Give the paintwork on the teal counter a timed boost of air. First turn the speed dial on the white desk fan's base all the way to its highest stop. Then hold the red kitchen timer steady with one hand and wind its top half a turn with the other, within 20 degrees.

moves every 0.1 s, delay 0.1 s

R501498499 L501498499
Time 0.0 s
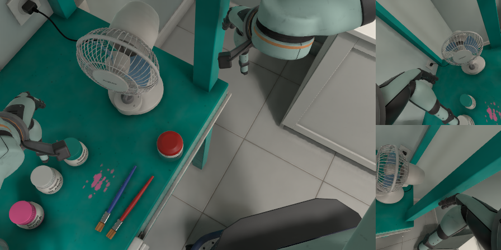C568 R525639342500600500474500597081t513490603i518589604m503590605e602573328 L440645302500600500526500403081t513510603i518411604m503411605e426625213

R501495499 L501495499e500490498
R502488498e499487495 L502488498e501475494
R502480498501500501500e499477491 L502479497501500501500e502463492
R502474498e499473489 L502473497e502457493
R502472498e499475490 L502471498e502458496
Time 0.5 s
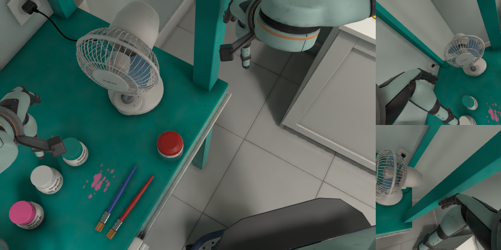C568 R524634342500600501474499597081t513490603i518589604m503590605e602567325 L440640302500600500526500403081t513510603i518411604m503411605e426615210

R501476499e499478492 L501476500e502464498
R501481501e498481494 L501480501e502469498
R501484501e498483495 L501483500e502472498
R501483500e498483496 L501483500e502473498
R502483499500500500500e498482496 L501483499500500500500e502471499
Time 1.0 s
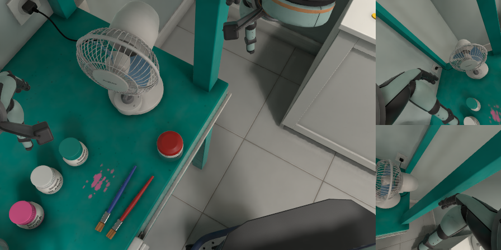C568 R524622342500600500474499597081t513490603i518589604m503590605e602554320 L440627302500600500526500403081t513510603i518411604m503411605e428596209

R502488500e496484497 L501488499e502472499
R502497500e496493499
R501500500
hold
R501497500500500500500
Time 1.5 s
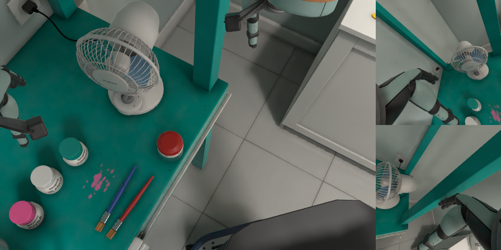C568 R525619342500600500474500597081t513490603i518589604m503590605e601548319 L440624302500600500526500403081t513510603i518411604m503411605e428586208

L502497499500500500500
hold
Li499500500m500508500
Li497500500m500529494
Li496500500m501546476
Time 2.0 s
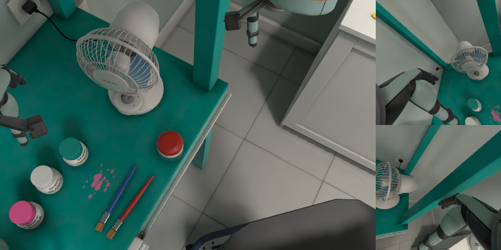C568 R525618342500600500474500597081t513490603i518589604m503590605e601548319 L441624302500600500526500403081t513510603i517411604m503415605e428586208

Li496500500m502542464
Lm503523467
L501498499
Lm500502493
Lm500501495
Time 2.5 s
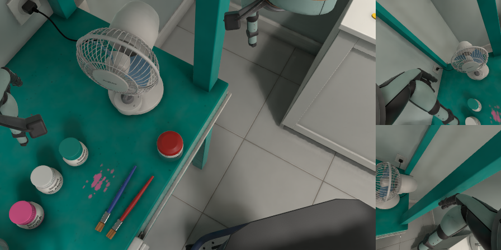C568 R525618342500600500474500597081t513490603i518589604m503590605e601548319 L440624303500600500526500403061t513511603i513412604m505463567e428586208

L503501500501498499500t500497501i500504501
L506512505505493496500t500491501i500510501m500500498
L509521509508489494500t500489501i500512500
L510524510509488493500t500488500i500509499
L510524510510487493500t500489500i500509499
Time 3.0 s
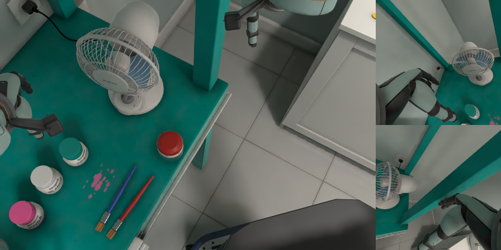C568 R525618342500600500474500597081t513490603i518589604m503590605e601548319 L442630305505600507535504407047t513503605i513423606m505464563e428586209

L510524510510487493500t500489500i500506500e496522507
L510524510510487493500t500494500i500505500
L511525510510487493500t500496500i500503500
L511525510510487493500t500498500i500505500
L511525510510487493500t500501500i500501500
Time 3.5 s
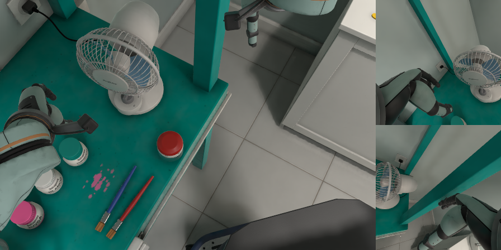C568 R525618342500600500474500597081t513490603i518589604m503590605e601548319 L448646312515595529561514422029t513490605i513433605m505464563e427601212

L512524510510487494500t500497500i500504500
L512524510510487494500t500499500i500498500
L511525510510487493500
L510525510509487493500i500498500
L510525510509487493500
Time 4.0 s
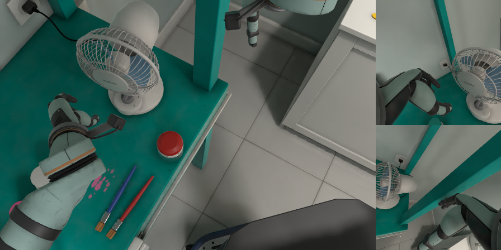C568 R525618342500600500474500597081t513490603i518589604m503590605e601548319 L453660319517585549580517443027t513488605i513433605m505464563e434631215

L511526510510487494500
L511525510510487494500e530538505
L511525510509487493500e531533506
L511525510510487493500e533531506
L511525510510487493500e534527507
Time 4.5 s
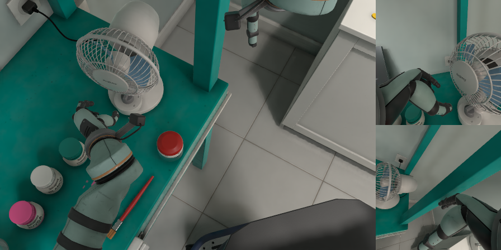C568 R525618342500600500474500597081t513490603i518589604m503590605e601548319 L458674326513573567594513467027t513488605i513433605m505464563e450653218

L511526510509487493500e535525508
L511526511509487494500e536522510
L511526511510487494500e542522510
L511525511510486493500e550522509
L510522508508488494500e547517509
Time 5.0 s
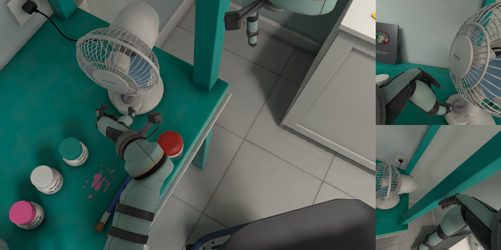C568 R525618342500600500474500597081t513490603i518589604m503590605e601548319 L464689333503558582600504493027t513488605i513433605m505464563e470666222

L506511504504494497500e527508505
L502502500
hold
hold
hold
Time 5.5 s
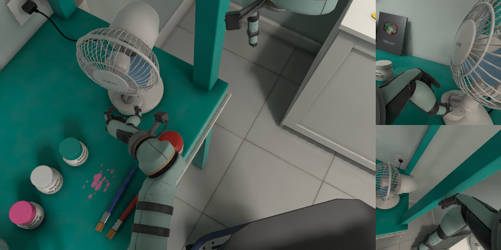C568 R525618342500600500474500597081t513490603i518589604m503590605e601548319 L466694335499553585600500501027t513488605i513433605m505464563e483671225

L501498500
L501497500
L501496499
hold
L501498499
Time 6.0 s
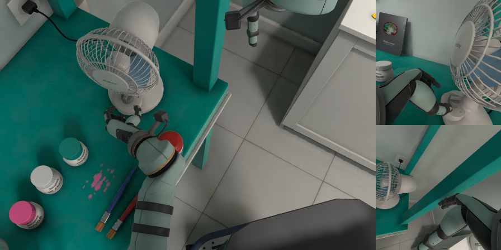C568 R525618342500600500474500597081t513490603i518589604m503590605e601548319 L466693335499553585600500501027t513488605i513433605m505464563e483671225

hold
hold
L501503506
L500509515501499500500
L500512520
L501511519
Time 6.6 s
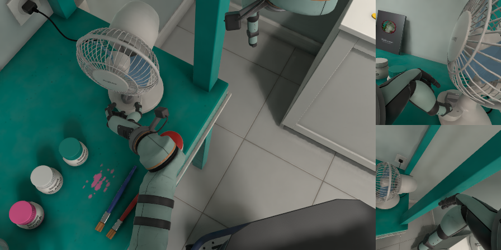C568 R525618342500600500474500597081t513490603i518589604m503590605e601548319 L465697340498552585600500502027t513488605i513433605m505464563e484671228

L501509515
L501507512
L500504507
hold
hold
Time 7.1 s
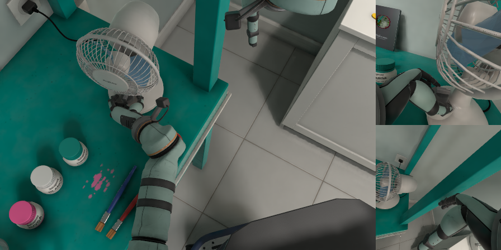C568 R525618342500600500474500597081t513490603i518589604m503590605e601548319 L465701347498552585600500502027t513488605i513433605m505464563e485670237

hold
hold
L503499500500495500500t500496500i500503500
L505499499499491500500t500491500i500509500
L505498499t500497500i500502500
Lt500493499i500507499m500500498
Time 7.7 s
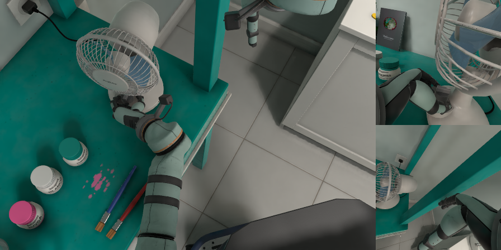C568 R525618342500600500474500597081t513490603i518589604m503590605e601548319 L466702346492553584599500510021t513483605i513437605m505464563e489671239

L500498500500507500500t500490498i501512498m500500497
L498499499500514500500t501487497i502515497
L499499499501517500500t501491498m500500497
L499498499501518500500t501490498i502515497m500500497e477496488
L500498500500518500500
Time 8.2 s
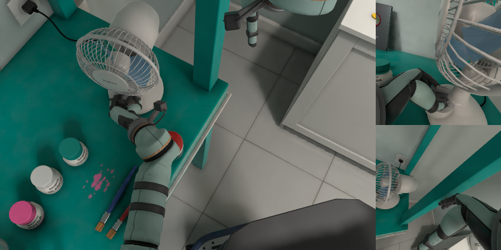C568 R524618342500600500474500597081t513490603i518589604m503590605e601548319 L466702347508553584599500490013t513477604i513439605m505463559e481670235

L500498500500518500500m500500497
L500498500500518500500
L499498501500518500500i501516496m500500497
L499498501500518500500
L500498501500518500500
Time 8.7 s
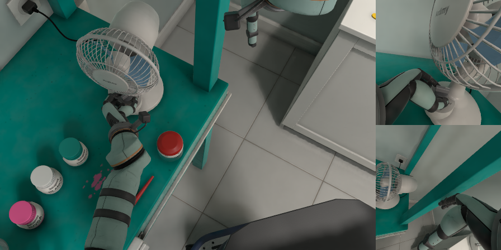C568 R524618342500600500474500597081t513490603i518589604m503590605e601548319 L465702347533553578592500460013t513476604i513439605m505463555e465664232

L500498501500518500500i502515497m500499499
L500499501500518500500
L500499501500518500500
L500498501500518500500
L500498501500517500500
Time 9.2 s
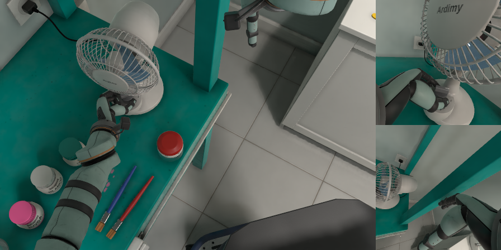C568 R524618342500600500474500597081t513490603i518589604m503590605e601548319 L465702347560553560571500429013t513477604i513439605m505462553e450652236

L500498501499516500500
L500498501499510500500
L501498500500504500500
hold
hold
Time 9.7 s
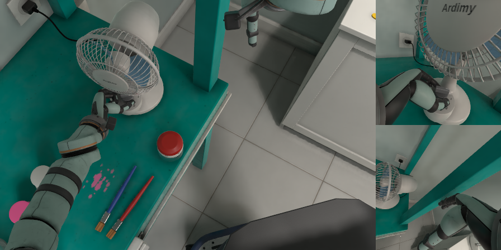C568 R525618342500600500474500597081t513490603i518589604m503590605e601548319 L465702347570553548556500417014t513478604i513441605m505462553e444644243

hold
Lt500493498i501508498
Lt500499500i500501500
Lt500501500i500499500
Lt500502500i500499500
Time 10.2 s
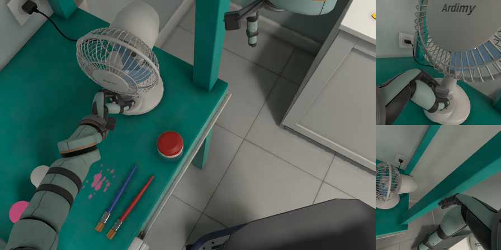C568 R525618342500600500474500597081t513490603i518589604m503590605e601548319 L465702347570553548556500417014t513478604i513440605m505462553e444644243

Lt500502500i500499500
Lt500503500i500498500
Lt500506500i500495500m500501503
Lt500506500i500496500m500500505
Li500499500m500500505
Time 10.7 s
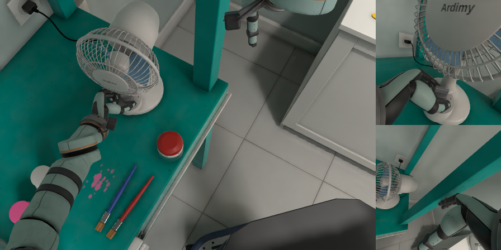C568 R525618342500600500474500597081t513490603i518589604m503590605e601548319 L465702347570553548556500417021t513483604i513435605m505463555e444644243

Lm500500505
L502498499500497500500m500501504
L503498498500490500500
L504498497500485500500m500500502
L503498497500483501500
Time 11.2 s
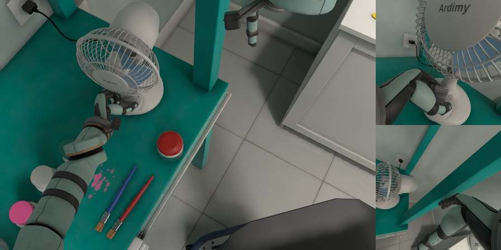C568 R524618342500600500474500597081t513490603i518589604m503590605e601548319 L466702347565553554564500423024t513486604i513435605m505464561e445646240

L503498498500482501500e520522486
L503498498500482500500
L503498498500482500500
L503499499500482500500
L504499499501482500500
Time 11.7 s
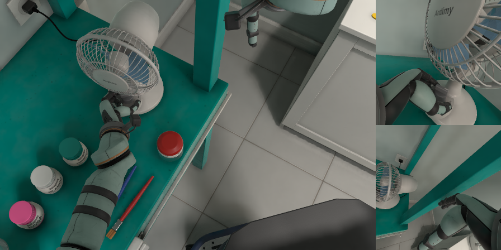C568 R525618342500600500474500597081t513490603i518589604m503590605e601548319 L466701346544554572586499448024t513486604i513435605m505463562e456658233

L503499498501482501500
L504498499500482501500e537518502
L504498499500481500500e537515506
L504498499501481500500
L504499499500482501500
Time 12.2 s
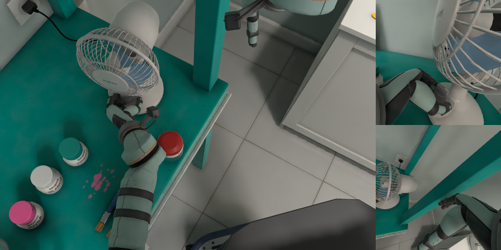C568 R525618342500600500474500597081t513490603i518589604m503590605e601548319 L466701346517553583598499480025t513486604i513435605m505463562e475668232

L504499500500482501500
L504498500500482500500
L504498500500485500500
L503498500500492501500
hold
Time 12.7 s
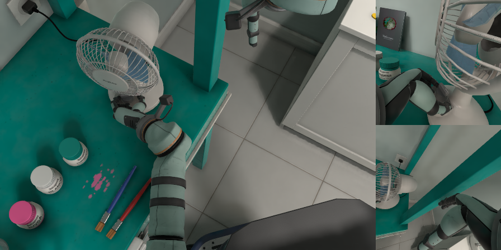C568 R525618342500600500474500597081t513490603i518589604m503590605e601548319 L466701346492553584600499510025t513486604i513435605m505463562e494672238

hold
hold
Lt500497500i500504500
Lt500495500i500505500
Li500501500
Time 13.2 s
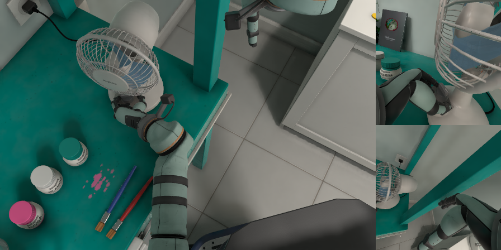C568 R525618342500600500474500597081t513490603i518589604m503590605e601548319 L466701346491554584599500510023t513485604i513435605m505463562e495672238

Lt500496500i500499500
Lt499496500
hold
Lt500499500i501505500
Lt501496499i501509499m500500498
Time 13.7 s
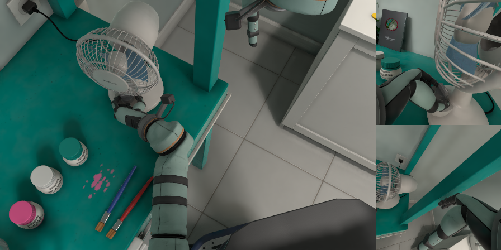C568 R525618342500600500474500597081t513490603i518589604m503590605e601548319 L466701346491554584599500510018t512479604i512434606m505463562e495672238

Lt501491498i501513498m500500497
Li501513498
Lt500492498i501514497m500500497
hold
L502498500501501500500t501492498m500500497
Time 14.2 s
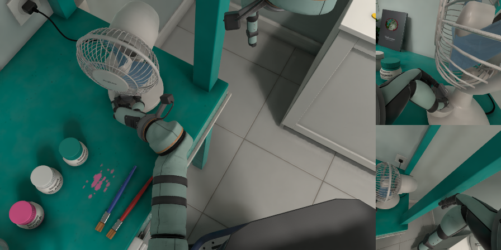C568 R524618342500600500474500597081t513490603i518589604m503590605e601548319 L466701346491554584599500510013t513476604i513438605m505463559e495672238

L501499500501508500500
L499499500501515500500m500500497e471498489
L499498500501517499500
L499498500500518499500
R501499500 L499499501500519500500m500499498
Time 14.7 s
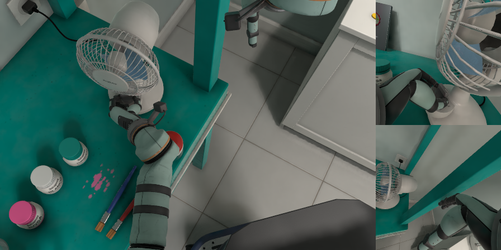C568 R525618342500600500474500597081t513490603i518589604m503590605e601548319 L466701346506552585600500493013t513476604i512438605m505463555e485671234

L499499501500518500500
L500498501500518500500
L500498502500518500500e461481501
L500499502500518500500
L500499502500518500500
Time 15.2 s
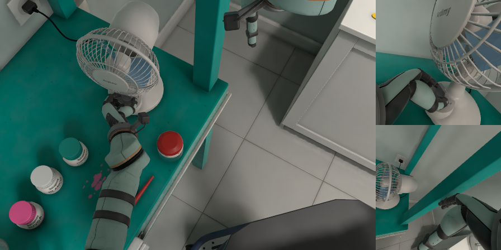C568 R524618342500600500474500597081t513490603i518589604m503590605e601548319 L465701346537553577590500457013t512476604i512438605m505462553e466664231

L501498502500518500500
L501498502500519499500
L500499503500519499500
L501499503500518500500
L501498503500518501500
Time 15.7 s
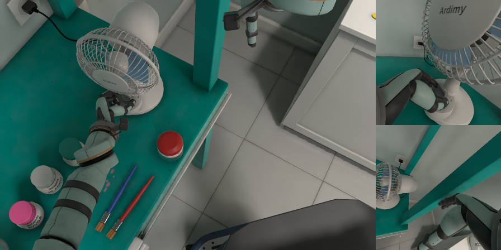C568 R524618342500600500474500597081t513490603i518589604m503590605e601548319 L465702347561552560570500429014t513477604i512439605m505462553e450652236

L501498502499516500500
L501498502499510500500
hold
Lt501489497i502511498
hold
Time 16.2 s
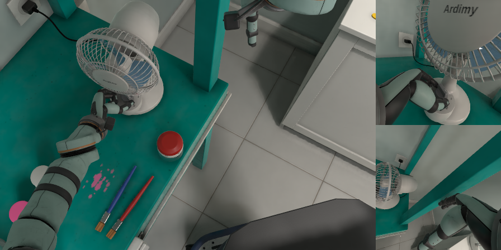C568 R524618342500600500474500597081t513490603i518589604m503590605e601548319 L465701347571552547555500417014t513478604i512440605m505462553e444643243

hold
hold
hold
hold
hold
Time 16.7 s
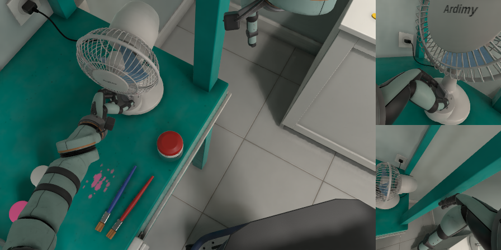C568 R524618342500600500474500597081t513490603i518589604m503590605e601548319 L465701347571553547555499417014t513477604i513440605m505462553e444643243

Lt500495499i500505499
Lt500501500i500501500
Li500499500
Lt500501500i500498500
Lt500502500i500498500
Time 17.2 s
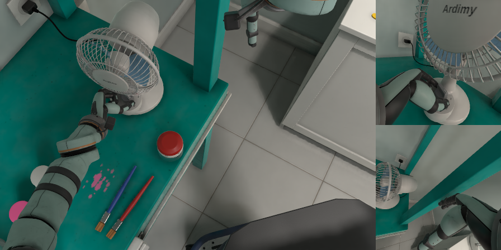C568 R524618342500600500474500597081t513490603i518589604m503590605e601548319 L465701347571553547555499417016t512479604i512438605m505462553e444643243

Lt500503500i500497500
Lt500504500
Lt500505500m500501503
Lt500505500m500501506
Lm500501506
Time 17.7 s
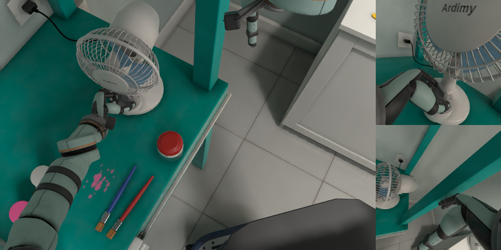C568 R524618342500600500474500597081t513490603i518589604m503590605e601548319 L465701347571553547555500417021t512483604i512435605m505463554e444643243

R501505498499500503500 L497495496499499501500m500500505
R499516496497499508500 L490489491497497502500m500500504
R497526494495497512500 L489486486494494504500
R496531493494497515500 L494487481492491506500
R496534493494497516500 L501489478490490506500
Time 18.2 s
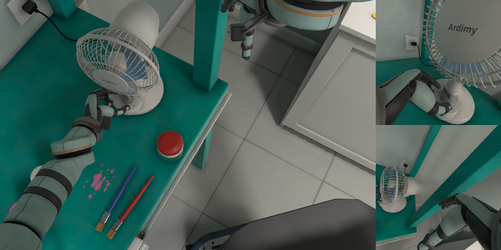C568 R523625341490599496472501596081t513490603i518589604m503590605e604553323 L461698344567557548560497420024t512486604i512435605m505464562e439638240

R496536492493497516500 L506492477489490507500e486477495
R495536492493497517500 L510494478489490507500e490481499
R495536493494497517500 L512494480490490507500e494487501
R496536492494497517500 L514494482489490507500
R495536492493497517500 L517493484489490507500
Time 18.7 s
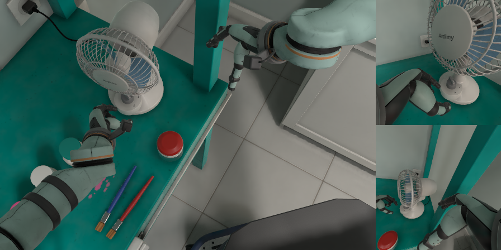C568 R518647336459589481465504594081t513490603i518589604m503590605e611576332 L464695331547575546577492436024t512486604i512435605m505464562e433628236

R495533493494497515500e517561503 L518492487490491506500
R494528491495497513500e521578495 L517493490492492505500
R494524491496498512500e527609478 L515494493493493505500
R497526496496499512500e524623455 L516493494493493505500
R498536498495499513500e515599448 L520492494491492506500e514519514
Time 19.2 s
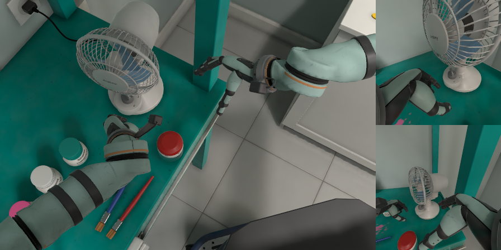C568 R513663331440574469459505591081t513490603i518589604m503590605e622616331 L472693325531587539587491451024t512486604i512435605m505464562e434629240

R496545494495499516500 L524491493490491506500e522529515
R493548491494498517500 L526490493489490507500e529536516
R491549490494498517500e492536466 L526490493489489507500e537540516
R490549489494498516500e485527474 L526491493489489507500e546544513
R491546490494498515500 L526490494490490508500e561550507
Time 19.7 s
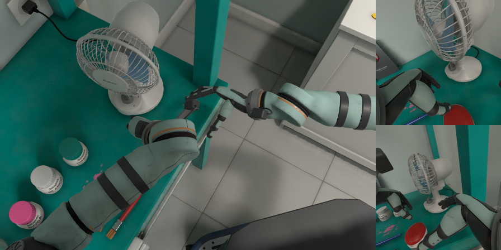C568 R509688327424550459454503589081t513490603i518589604m503590605e625652308 L484688320514596526595494470025t512486604i512435605m505464562e446645247

R493540493495499513500 L527489496491490508500e589558496
R496530495497499510500 L523492495491490506500e601550489
R499514497 L513497493493494504500e565524492
R500502499500500501500
L500500499500499501500
